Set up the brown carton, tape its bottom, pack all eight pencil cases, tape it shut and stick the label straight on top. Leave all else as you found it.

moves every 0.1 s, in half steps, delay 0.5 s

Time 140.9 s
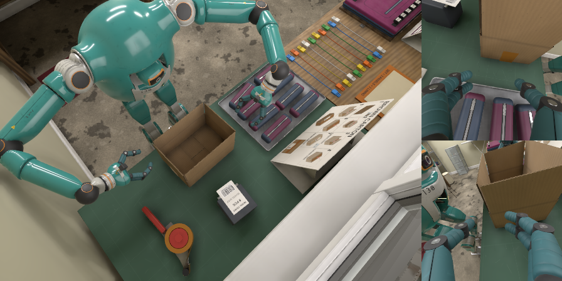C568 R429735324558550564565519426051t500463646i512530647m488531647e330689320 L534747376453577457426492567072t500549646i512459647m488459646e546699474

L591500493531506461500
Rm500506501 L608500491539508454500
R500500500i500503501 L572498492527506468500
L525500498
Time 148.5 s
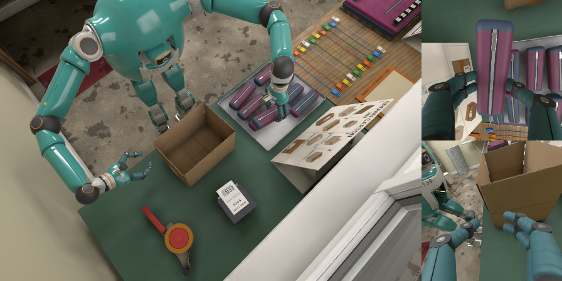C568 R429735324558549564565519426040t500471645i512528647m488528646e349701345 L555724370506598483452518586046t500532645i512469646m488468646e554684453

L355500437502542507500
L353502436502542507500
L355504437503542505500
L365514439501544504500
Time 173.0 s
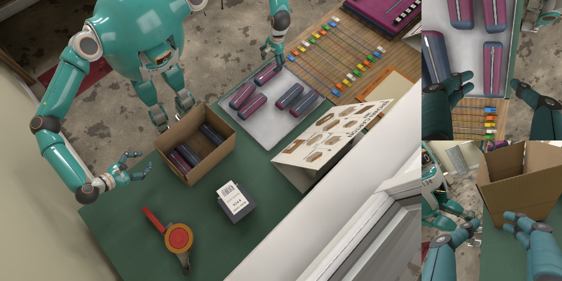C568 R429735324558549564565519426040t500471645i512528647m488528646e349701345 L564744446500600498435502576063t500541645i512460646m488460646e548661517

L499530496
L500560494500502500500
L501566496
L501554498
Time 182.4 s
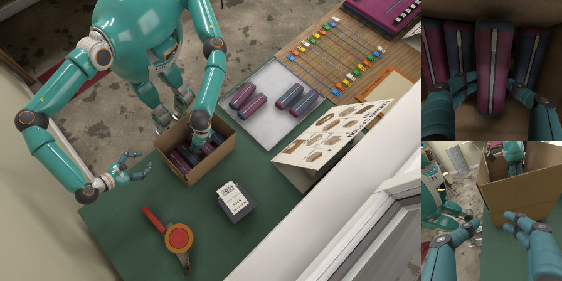C568 R429735324558549565565519427040t500471645i512528647m488528646e349685342 L486755347500600500572500570046t500532645i512469646m488469646e500693420

Lt500502500i500498500m500498500
Lt500503500i500497500m500497500
Lt500503500
Li500498500m500498500
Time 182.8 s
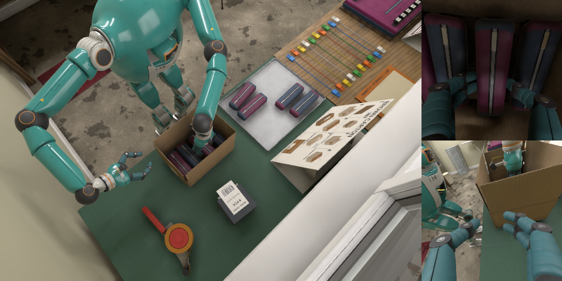C568 R429735324558549565565519427040t500471645i512528647m488528646e349685342 L487763348500600500571500570046t500532645i512469646m488469646e500697421

Lt500503500i500499500
hold
Lt500503500
Lt500503500
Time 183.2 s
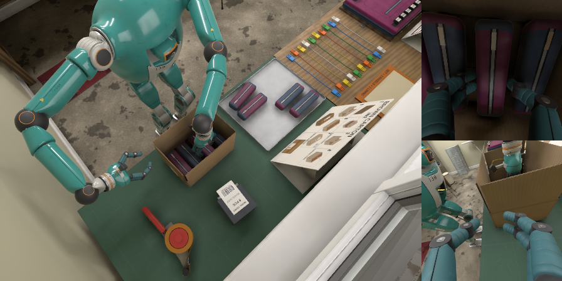C568 R429735324558549565565519427040t500471645i512528647m488528646e349685342 L487764348500600500571500570051t500534645i512466646m488466647e500698421

hold
Lt500503500
hold
Lt500504500
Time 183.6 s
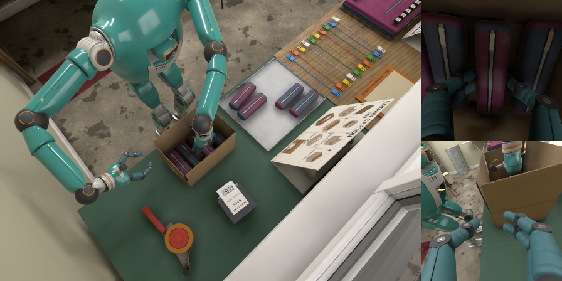C568 R429735324558549565565519427040t500471645i512528647m488528646e349685342 L487764348500600500571500570053t500535645i512465646m488464646e500698421

L502496501
L502476501
L498450499
L493424496t500500501
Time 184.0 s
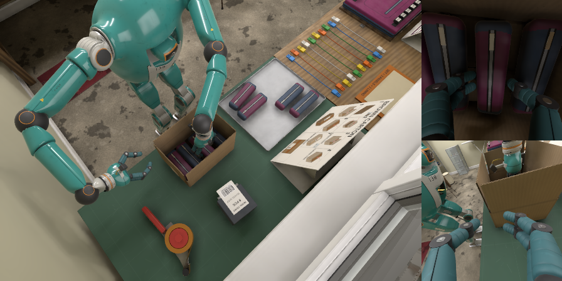C568 R429735324558549565565519427040t500471645i512528647m488528646e349685342 L487764348500600500571500570054t500536645i512465646m488464646e500698421

L490408491t500499501i500499500m500499500
L483392485
L481384487500496500500t500501500i500498500m500498500
L488378505500484500500t500501500e499428502
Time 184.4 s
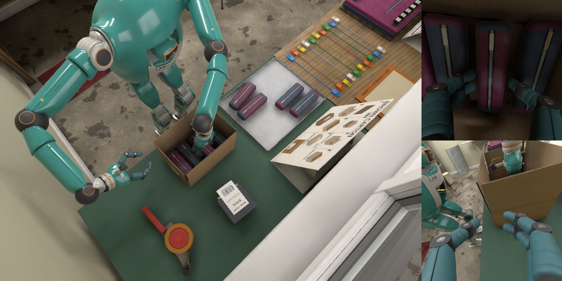C568 R429735324558549565565519427040t500471645i512528647m488528646e349685342 L487762348500600500571500570056t500538645i512465646m488464646e501697421

L502376532500468500500e537432516
L520386559499450502500
L529404580499436502500e592456549
L542430600501426502500e606448569
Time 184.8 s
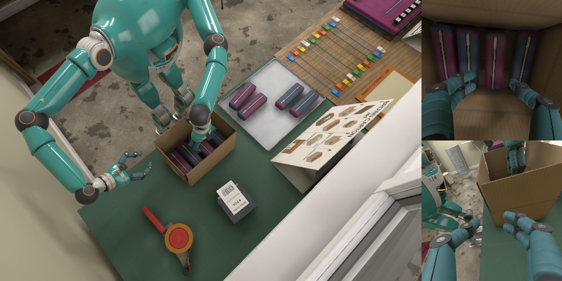C568 R429735324558549565565519427040t500471645i512528647m488528646e349685342 L485742346500600500571500570057t500538645i512464646m488464646e500686420

L550454615501424502500e611446589
L559482621501426502500e606462600
L565500621503428503500e594478606
L568514619503434503500e585498609
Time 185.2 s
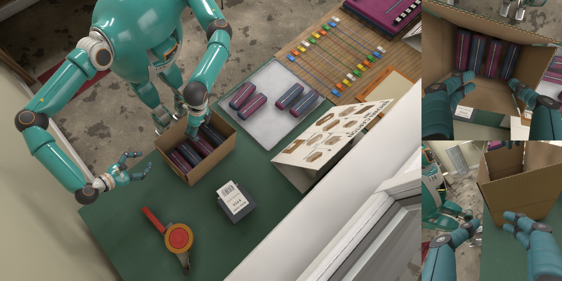C568 R429735324558549565565519427040t500471645i512528647m488528646e349685342 L485716352500600499554501584059t500539645i512463646m488463646e506673423

L570526618504440501500
L571534614502444501500
L572542610501446502500
L571548606501450502500
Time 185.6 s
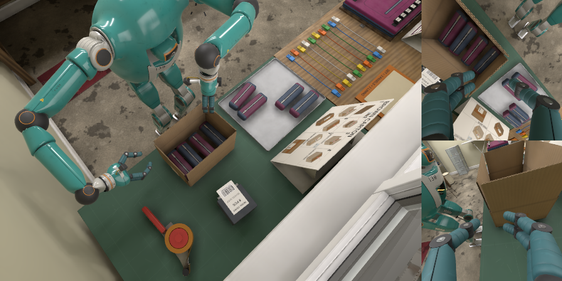C568 R429735324558549565565519427040t500471645i512528647m488528646e349685342 L496705375501600498502502600059t500539645i512463646m488463646e529663441

L572552604502454501500e529516626
L570560601502458501500e517514624
L568566596502460501500e508526618
L563578589502464501500e500528610
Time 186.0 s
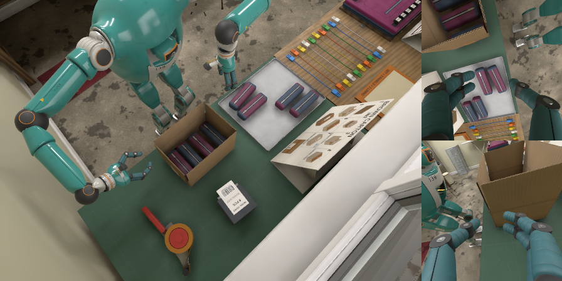C568 R429735324558549565565519426040t500471645i512528647m488528646e349685342 L509708397501600499462501592059t500539645i512463646m488463646e546664466

L561586582500468500500
L557596575500472500500
L549594567500476500500
L529560541500486500500
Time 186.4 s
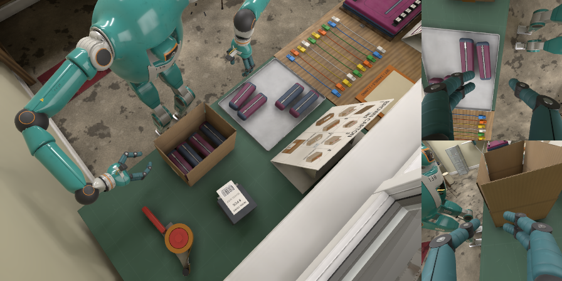C568 R429735324558549565565519426040t500471645i512528647m488528646e349685342 L526720423500600499428501570059t500539645i512463646m488463646e553668494

L511520513
hold
hold
hold
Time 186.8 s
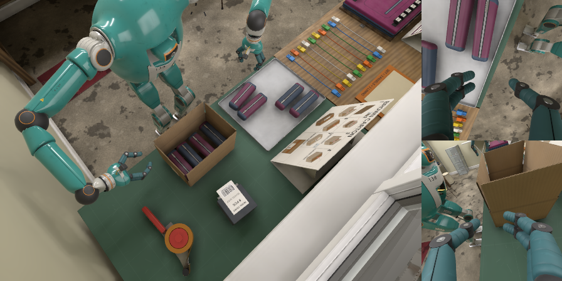C568 R429735324558549565565519426040t500471645i512528647m488528646e349685342 L539739441500600500413500550059t500539645i512463646m488463646e551673515

R504500501 B500500499
R510500501500498500500 B500500496
R518500501500496500500 B500500492
R524500502500496500500 B500499489
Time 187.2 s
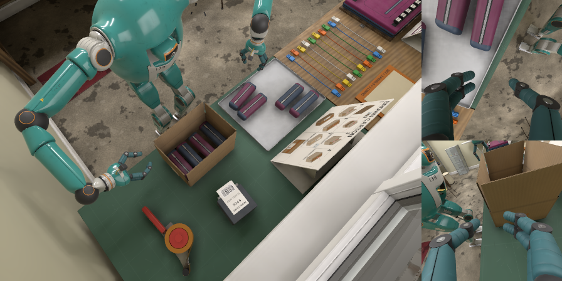C568 R429735324558549565565519427040t500471645i512528647m488528646e349685342 L543747446500600499410500544059t500539645i512463646m488463646e550674521

R528500503500494500500 B500499486
R532500502500494500500 B500499484
R539500502500494500500 B500500482
R542500505500492500500 B500500480
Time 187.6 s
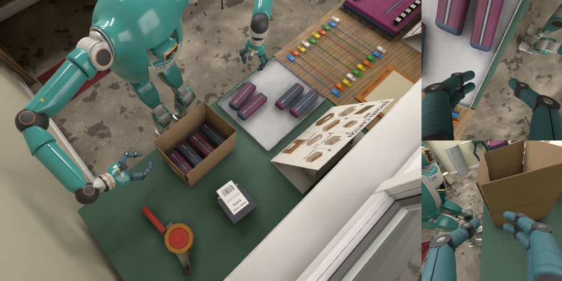C568 R429735324558549565565519427040t500471645i512528647m488528646e349686342 L543747446500600500410500545059t500539645i512463646m488463646e550674520

R544500505500490500500 B500499478
R547500504500492500500 B500499478
R547500504500492500500 L498500499 B500499478
R546500506500492500500 B500499478
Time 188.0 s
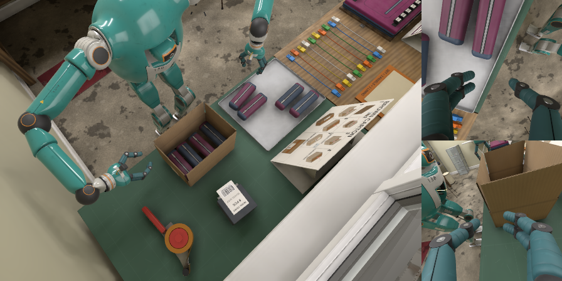C568 R429735324558549565565519427040t500471645i512528647m488528646e348690342 L542747441500600500412500548059t500539645i512463646m488463646e552675514

R544500505500492500500 B500499478
R542500505500492500500 B500499479
R538498504500492500500 B500499481
R534500503500492500500 B500500483
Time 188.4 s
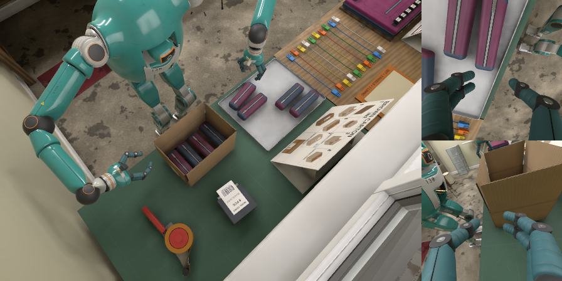C568 R429735324558549565565520427040t500471645i512528647m488528646e348696343 L540747433500600500416500554059t500539645i512463646m488463646e555675505

R529500501 B500500486
R524500502500496500500 B500500488
R518500503498496499500 B500499491
R510500501 B500499494
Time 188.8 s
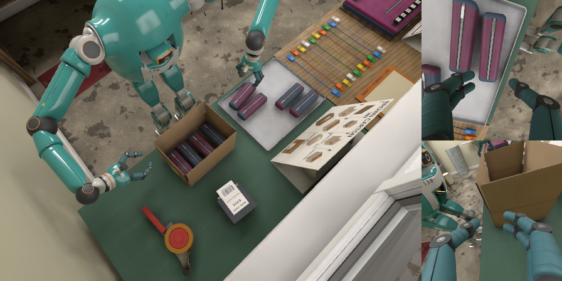C568 R429735324558549565565520426040t500471645i512528647m488528646e348700344 L537747425500600500419500559059t500539645i512463646m488463646e557675496

R504500499
R502500501
hold
hold
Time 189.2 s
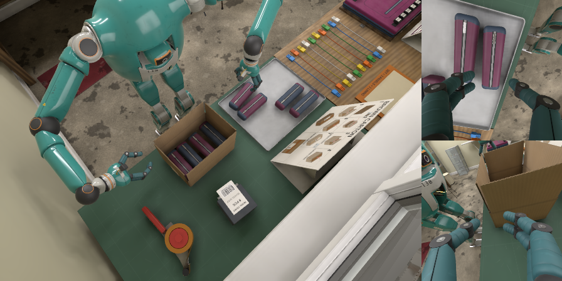C568 R429735324558549565565520426040t500471645i512528647m488528646e349702345 L535747420500600500422500562059t500539645i512463646m488463646e558675490

hold
L498530501
L495560503502502501500
L495566503
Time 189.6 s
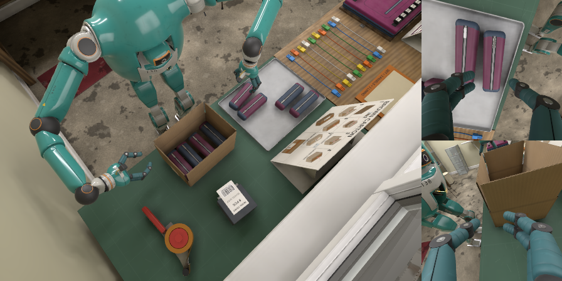C568 R429735324558550564565519426040t500471645i512528647m488528646e348702345 L534747418500600500423500564059t500539645i512463646m488463646e558675488

L498554501
L499550502
L500544500
L500528500
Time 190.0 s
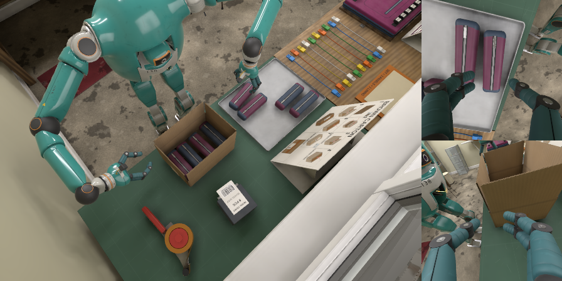C568 R429735324558550564565519426040t500471645i512528647m488528646e348702345 L534749418500600499423500564059t500539645i512463646m488463646e558676488

hold
hold
Lt500496500i500504500m500504500
L501500498t500495500i500505500m500505500
